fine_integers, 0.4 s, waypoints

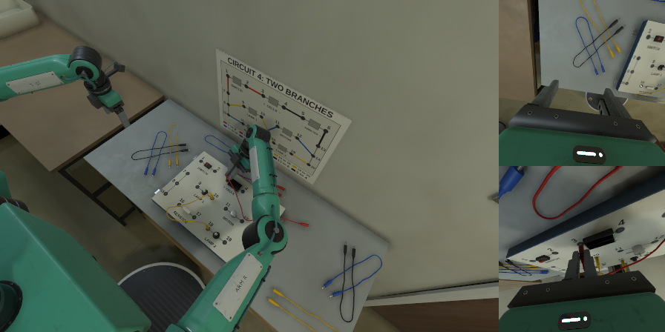R 625 39 63, -57 19 -80, -31 -95 0, 10. L 471 422 257, 0 0 -100, 0 -100 0, 90. Base. Camera 262 -276 898, 45 28 -84, 61 -79 6
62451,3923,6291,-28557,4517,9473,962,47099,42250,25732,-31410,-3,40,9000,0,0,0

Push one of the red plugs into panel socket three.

62270,3934,4954,-28712,4569,9298,0,47141,42253,25712,-31408,-3,13,9000,20,-6,-4
